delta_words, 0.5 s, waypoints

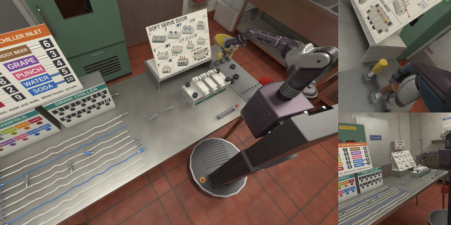R 446 778 995, 0 100 0, -88 0 48, 20, tips 13 22 105, 20 54 106, 5 54 106, -9 34 55, -18 33 50. Base. Camera 1703, 3 86 52, 100 -4 0

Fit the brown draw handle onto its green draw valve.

R right 0 close 20t501516495i499491498m500492497r500500498l500500498 B500500500
